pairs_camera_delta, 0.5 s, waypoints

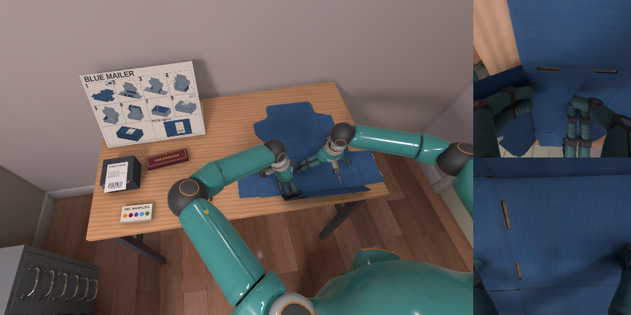R 335 40 992, 3 48 88, -99 12 -4, 126, tips 0 -102 125, 12 102 128, -12 102 128. L 200 87 941, 39 45 81, -10 -85 52, 52, tips 0 35 133, 12 -34 134, -12 -34 134. Base. Camera 880, -5 -52 -85

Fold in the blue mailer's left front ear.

R: position x=+3 y=+10 z=+11 rotation rx=-0.6 ry=-0.2 rz=-0.4 thumb thumb_x=+0 thumb_y=+7 thumb_z=+5 index index_x=+0 index_y=-5 index_z=+4 middle middle_x=+0 middle_y=+1 middle_z=-1 | L: position x=-48 y=-23 z=+0 rotation rx=+0.1 ry=+0.0 rz=+0.0 grip=+1 thumb thumb_x=+0 thumb_y=+0 thumb_z=+0 index index_x=+0 index_y=-1 index_z=+0 middle middle_x=+0 middle_y=+0 middle_z=+0
